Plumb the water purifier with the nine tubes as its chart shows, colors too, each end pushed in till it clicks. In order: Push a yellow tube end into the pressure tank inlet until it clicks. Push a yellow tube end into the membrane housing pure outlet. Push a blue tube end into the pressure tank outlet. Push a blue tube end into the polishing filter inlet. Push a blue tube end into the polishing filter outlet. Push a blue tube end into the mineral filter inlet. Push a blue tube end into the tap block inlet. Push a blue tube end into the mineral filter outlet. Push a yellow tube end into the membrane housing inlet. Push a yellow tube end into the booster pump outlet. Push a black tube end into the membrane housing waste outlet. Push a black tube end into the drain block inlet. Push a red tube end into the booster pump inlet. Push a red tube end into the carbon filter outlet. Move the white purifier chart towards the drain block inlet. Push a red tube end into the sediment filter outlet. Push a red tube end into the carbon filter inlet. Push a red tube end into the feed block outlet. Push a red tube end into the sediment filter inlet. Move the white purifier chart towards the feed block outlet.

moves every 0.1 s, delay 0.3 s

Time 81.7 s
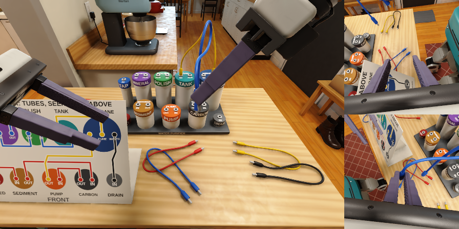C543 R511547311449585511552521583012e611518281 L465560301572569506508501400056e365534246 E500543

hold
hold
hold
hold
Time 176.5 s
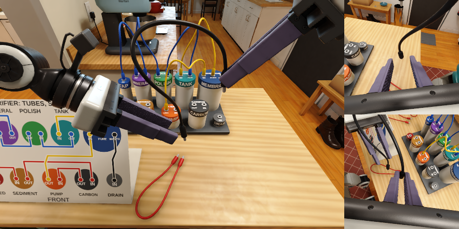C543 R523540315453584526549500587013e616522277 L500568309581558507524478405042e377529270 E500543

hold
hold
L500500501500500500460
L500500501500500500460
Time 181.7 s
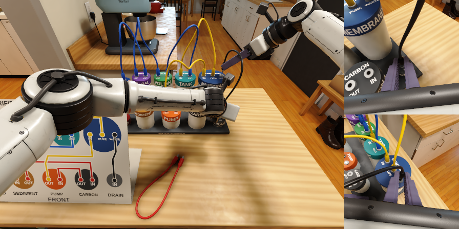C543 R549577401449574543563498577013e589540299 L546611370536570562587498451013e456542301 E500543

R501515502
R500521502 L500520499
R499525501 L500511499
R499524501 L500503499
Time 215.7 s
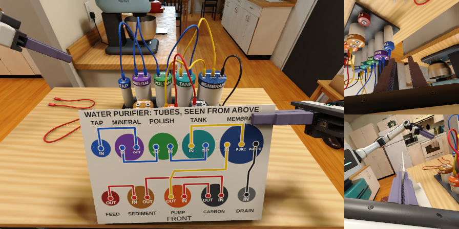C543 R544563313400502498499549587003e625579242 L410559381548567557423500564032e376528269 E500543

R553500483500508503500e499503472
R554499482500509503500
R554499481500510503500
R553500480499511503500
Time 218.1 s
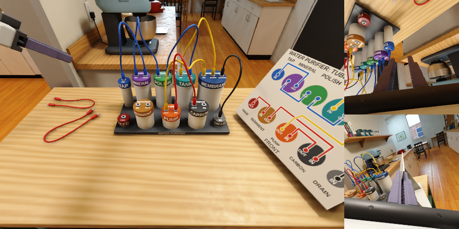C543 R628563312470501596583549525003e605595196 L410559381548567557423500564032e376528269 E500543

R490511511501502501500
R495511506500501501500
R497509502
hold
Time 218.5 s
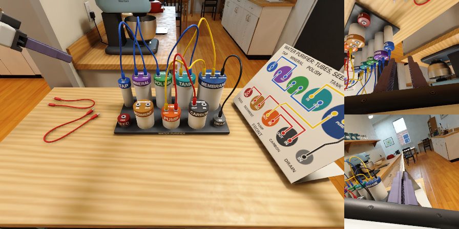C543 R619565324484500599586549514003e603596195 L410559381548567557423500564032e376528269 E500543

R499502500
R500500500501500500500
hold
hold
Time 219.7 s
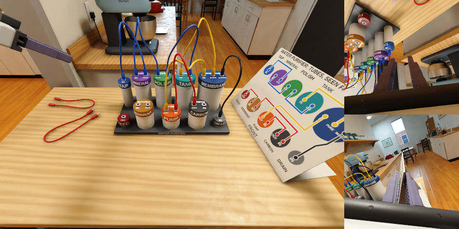C543 R618569326485500599586550513025e601597195 L410559381548567557423500564032e376528269 E500543

R502500481 L501521500
R504500470 L501537500
R505500463 L501550500e496515497
R505500462 L501556500
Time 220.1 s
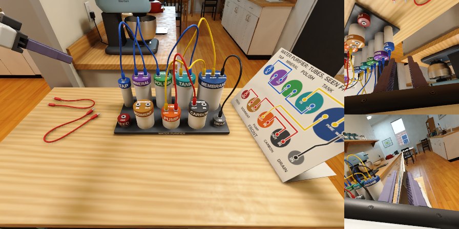C543 R618569324485500599586550513025e600598194 L410561381548567557423500564032e376529268 E500543

R500499467501498499500 L501557499
R477495485501487497500 L501557499
R453489503501476496500e523496509 L501555500
R443487509501471495500e534493517 L501550501
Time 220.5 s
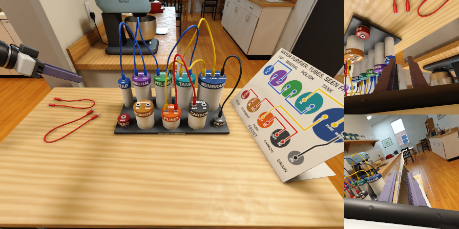C543 R621569309485500599586550513025e590598186 L410582381548567557423500564032e375536268 E500543

R441487508501470494500e536493524 L500543500
R442487507501470494500e537491530 L500530500
R443487506501470495500e538489534 L500519500
R444487505501471495500e538486539 L499508500
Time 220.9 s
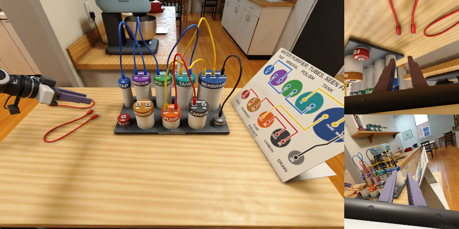C543 R601564307452501588579544543025e600596191 L411608381548567557423500564032e376548269 E500543

R444487505501471494500e538481545
R445487504501471494500e536475550 L500500500
R447489503501472494500e533470553
R452492501502475492500e528466551
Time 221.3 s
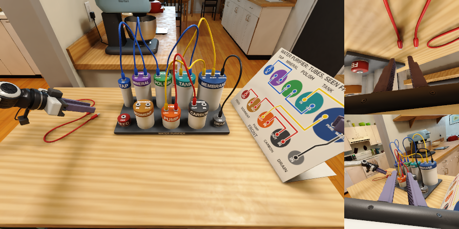C543 R578559309422504562558538572025e612592204 L411615381548567557423500564032e377550270 E500543

R458494499503479490500
R465498497504483486500
R472502495505487483500
R475506493506491481500e500483533
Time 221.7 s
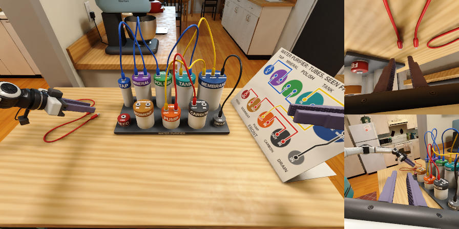C543 R555555310404513523526531591025e627579227 L411615381548567557423500564032e377550270 E500543

R476509491509493477500e495490534
R477511489511493473500e494486537
R479512489511494472500e490485542
R484509492509495478500e488488538
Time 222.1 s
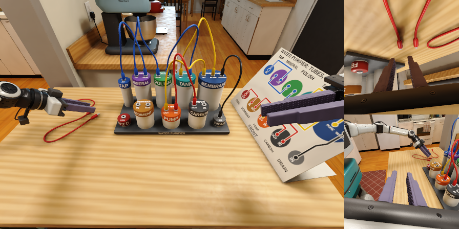C543 R541556307407536504512520597025e631566243 L411615381548567557423500564032e377550270 E500543

R493504497504498489500
hold
R500499500
hold
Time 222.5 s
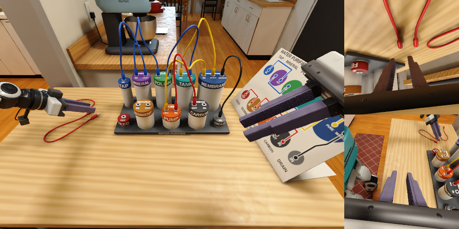C543 R533560303427568504506501600025e627560260 L411615381548567557423500564032e377550270 E500543

hold
R500500500
L500501500
L500506500
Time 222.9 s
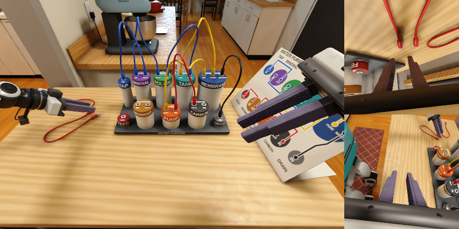C543 R532560302429570504506500600025e626560262 L411615381548567557423500564032e377550270 E500543

L499513500500501500500
L499520500
L499523500500501500500e506509504
L499520500
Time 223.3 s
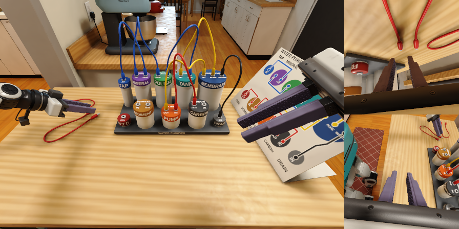C543 R532560302428570504506500600025e626560262 L410618381548567557424500565032e378551271 E500543

L500514500
L500507500
hold
L500500500
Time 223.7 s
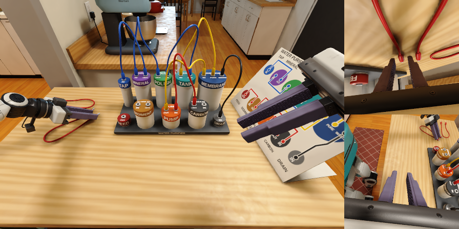C543 R532560302428570504506500600025e626560262 L410626381549567556424500565032e380555272 E500543

L500500500500500500468
hold
hold
hold
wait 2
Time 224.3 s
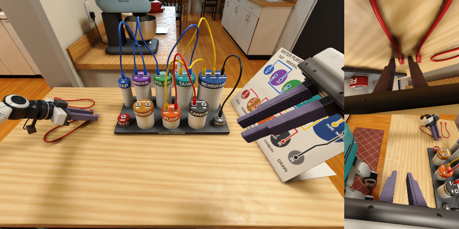C543 R532560302428570504506500600025e626560262 L410627381549567556424500565032e380556272 E500543

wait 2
R500500500501500500531 L500494500
L500487499499501500500
R500500499500499500500 L501476495498504501500
L503466491498508503500
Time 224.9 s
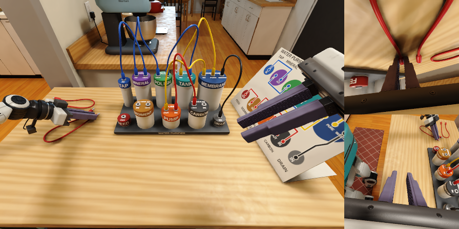C543 R532560302428570504506500600025e626560262 L410627381549567556424500565012e380556272 E500543

L504458484496514505500
L505453477494520506500
L505451474494522507500e503472507
L505451473494523508500e508470511
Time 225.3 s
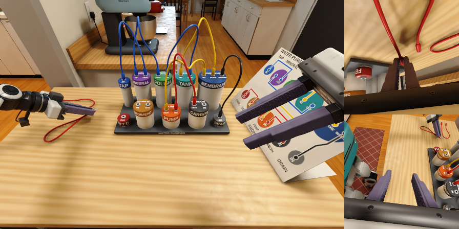C543 R532560302428570504505500600056e626560262 L411617379550569552428500570012e378550271 E500543

L505451473495524509500
L506453474496524509500
L506460473497523509500
L507467473497524510500
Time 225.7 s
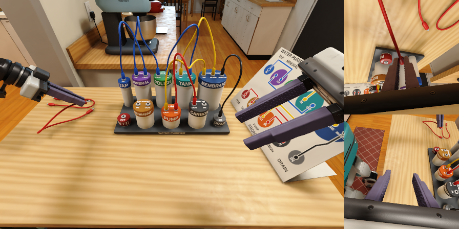C543 R532560302428570504505500600056e626560262 L413593367555579526457500590012e380536275 E500543

L508474473498524510500
L509478473499523509500
L509480473500523509500
L508480474501523510500e504483499
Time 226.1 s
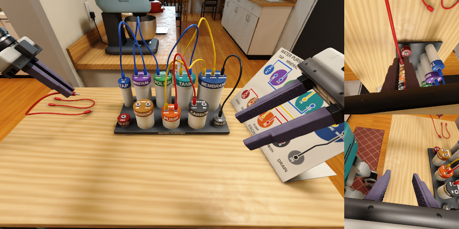C543 R532560302428570504505500600056e626560262 L415578357550587507487500599012e383529278 E500543

L508480475502523510500e503482497
L508480475503523509500
L509480476503523508500
L511481478504523508500
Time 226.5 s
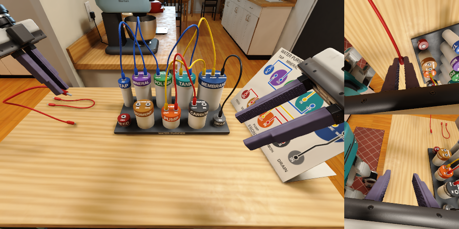C543 R532560302428570504505500600056e626560262 L419568345536593492522500598012e385522278 E500543

L516484480505523508500
L520486482506523507500
L523487483506523506500e505485498
L524488484506522506500e506480495
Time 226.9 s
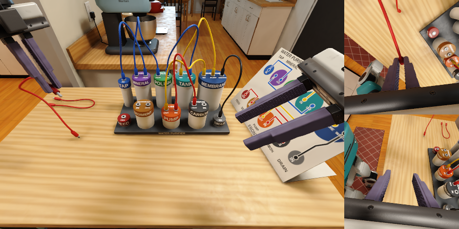C543 R532560302428570504505500600056e626560262 L423560334519597488555500584012e385516276 E500543

L525488484507522505500e506482496
L526488485508523504500
L525488486509523504500
L526488486509522503500
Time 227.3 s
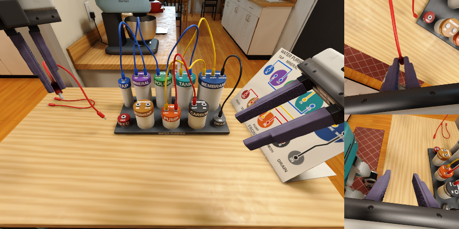C543 R532560302428570504505500600056e626560262 L433554327504600493580500559012e387510274 E500543

L527488485508522502500
L527488485509522501500
L527487486509523500500
L528487486509523499500e503492496
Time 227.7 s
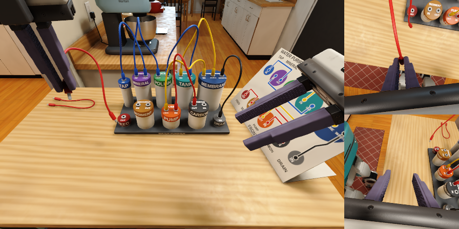C543 R532561302428570504505500600056e626560262 L445549320498600507596500528012e389505273 E500543

L529488485509522498500e502492495
L529487485509522498500
L529487485509523497500
L530488485509523496500
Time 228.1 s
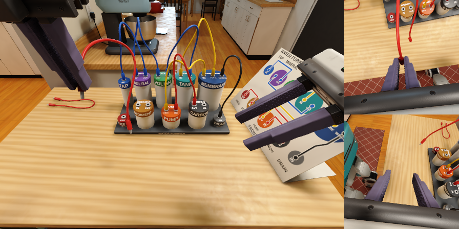C543 R532561302428570504505500600056e626560262 L457543314501598521600500493012e391502272 E500543

L529493490508523495500
L527500497507523495500
L525508506507522494500
L523515512507522493500
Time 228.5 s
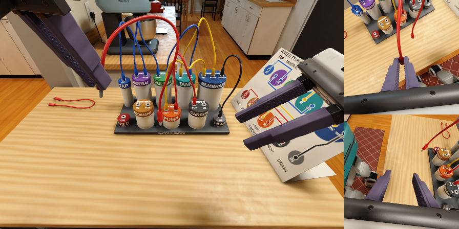C543 R532560302428570504505500600056e626560262 L470537308514593533591500459012e391500271 E500543

L522518515507522492500
L520517515506521492500
L516513511504516494500
L511509507503510496500
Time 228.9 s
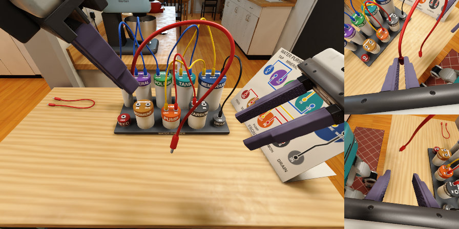C543 R532560302428570504505500600056e626560262 L482540309534588535572500430012e389507275 E500543

L505504503502505498500
L501501501
hold
hold
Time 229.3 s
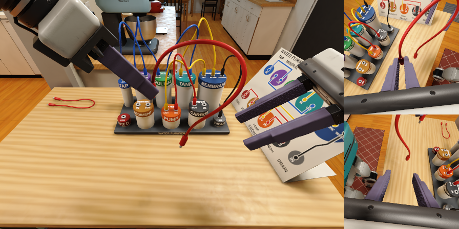C543 R532560302428570504505500600056e626560262 L489546314549582530552500415012e387517277 E500543

hold
hold
hold
hold
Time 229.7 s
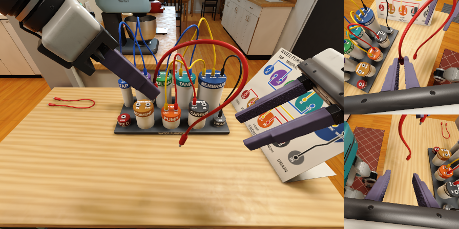C543 R532560302428570504505500600056e626560262 L489547315550581530551500414012e387518277 E500543

hold
hold
hold
hold
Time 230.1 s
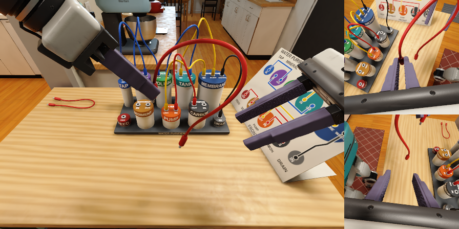C543 R532560302428570504505500600056e626560262 L489547315550581530551500414012e387518277 E500543

hold
hold
hold
R492505502499500504486
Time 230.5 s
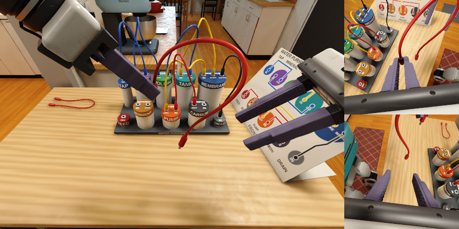C543 R532560302428570504505500600056e626560262 L489547315550581530551500414012e387518277 E500543

R482512505498500509500
R472519507498500513500
R465523509497501516500
R464522509497501515500
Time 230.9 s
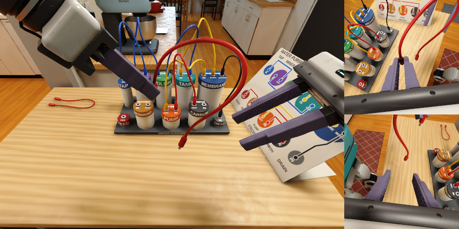C543 R528563303424565503505502600042e625563261 L489547315550581530551500414012e387518277 E500543

R467519508498501512500
R471514505499501507500
R476509503
R482505501
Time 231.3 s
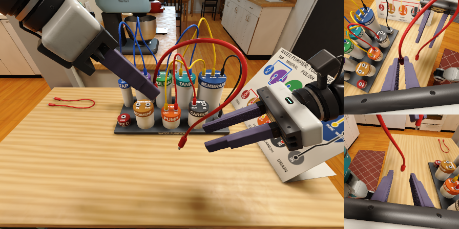C543 R515571306413549501505507600042e621573260 L489547315550581530551500414012e387518277 E500543

R488503501
R494501500
hold
R500500500
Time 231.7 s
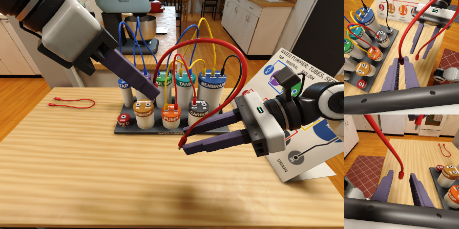C543 R505575307411545501505508600042e615580263 L489547315550581530551500414012e387517277 E500543

R500500500500500500460
R500500500500500500460
R500500500500500500460
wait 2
R500500500500500500477
hold
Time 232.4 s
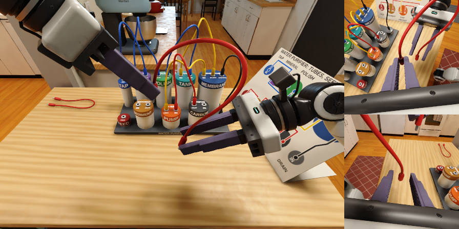C543 R504575307411546501505507600042e614580264 L489547315550581530551500414012e387518277 E500543

hold
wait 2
R502501506500504499500 L498505507500499499500
R504502514500508498500 L495512515501498499500
R507503523500513497500 L491520526501496498500
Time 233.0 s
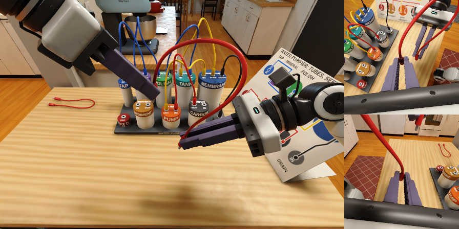C543 R504575307411546501505507600012e614580264 L489547315550581530551500414012e387518277 E500543

R510504531500518497500 L488527536502494497500
R512505535500521496500 L486531540502493497500
R513506536500523495500 L485531541502493497500
R514505537500523495500 L485532542503493497500e495516498
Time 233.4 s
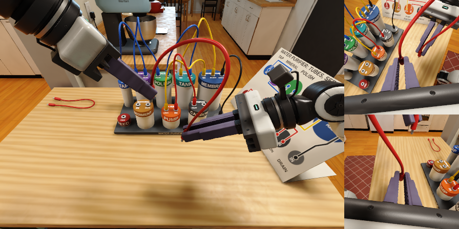C543 R506577315414549515521507598012e616579263 L486553323551580533555500416012e385521277 E500543

R515505536499523496500 L485532542503493497500
R515505536498523496500 L485531542503493497500
R515504536498523496500 L486531542503493498500
R515504536498523496500 L488531540503493498500
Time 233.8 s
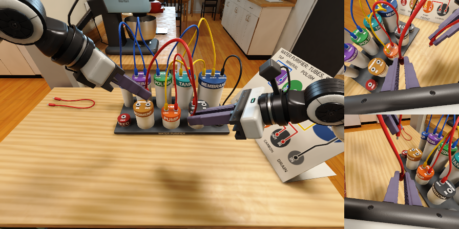C543 R512579331427554542553505585012e616577265 L480568342550576541563500422012e382530277 E500543

R516505535498523496500 L490529537504492497500
R516505534497522497500 L497524530504493497500
R516505533497522497500 L503519522503494498500
R515506531497523497500 L506512515502495499500
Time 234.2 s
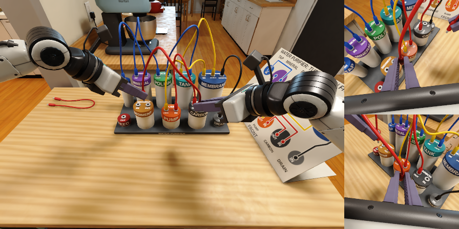C543 R518581347449560562579503561012e610578271 L473582359548573548571500429012e383538278 E500543

R513507529497523497500 L505507508501496499500
R510510525496522498500 L503503503501498499500
R508512520496520498500 Le501497501
R505511514498516498500 L500500500
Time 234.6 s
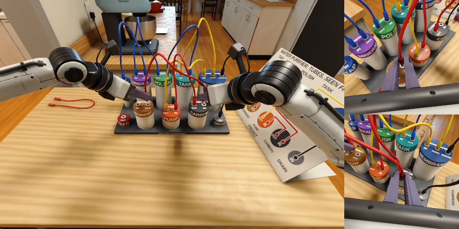C543 R525584362475565572595502531012e600578281 L474589368546570555576501436012e386543281 E500543

R502508508499510499500
R501504503499505500500
hold
R500500500
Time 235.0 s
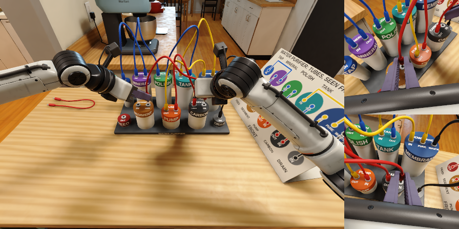C543 R528589370497569572600500504012e588578288 L475590369546569556577501436012e387543282 E500543

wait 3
L500502500
L499505500
L499507500
L499508500
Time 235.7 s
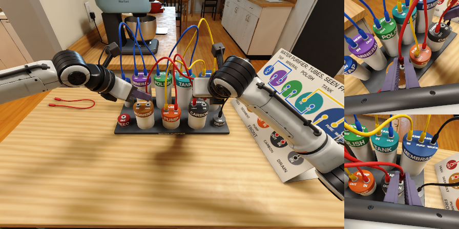C543 R528589370499569572600500501012e586578289 L475590369546569556577501436012e387543282 E500543

R501502500 L500510500
R501505501 L500513500
R501507501 L500514500
R500509501 L500518500
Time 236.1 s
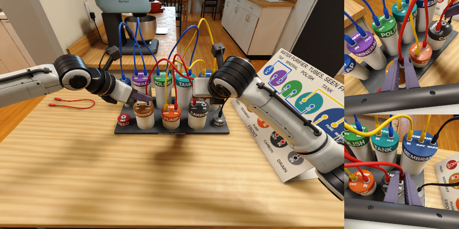C543 R528589370499569572600500501012e586578289 L474593369546569556577501436012e387544282 E500543

R500511501 L500521500
R500513501 L500525500
R500515501
R500519501 L499520499
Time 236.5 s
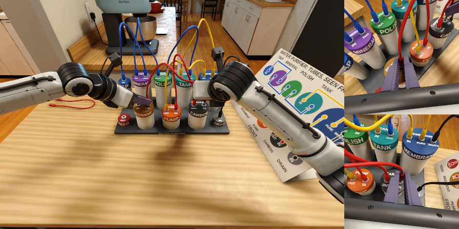C543 R528592371499569572600500501012e587579288 L474596369546568557577501436012e387547282 E500543

R500522501 L499511499
R500525501 L500503499
L500501499
R501520500
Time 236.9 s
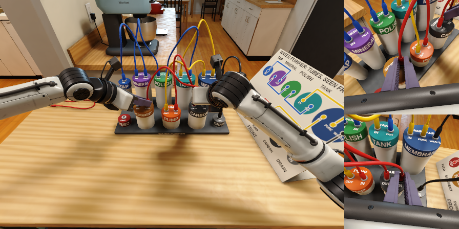C543 R528596371499568574600500501012e587582287 L474597370547566558577501436012e386548282 E500543

R501511500
R501503500
R501501500
hold
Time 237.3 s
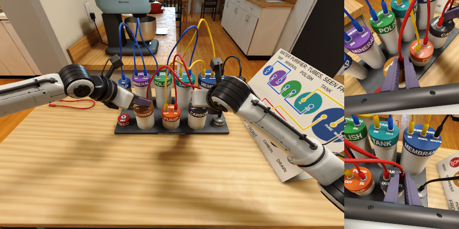C543 R528597371499566575600500501012e588582285 L474597370546568557577501437012e387547282 E500543

hold
R500501499499500500513 L499501499499500501512
hold
hold
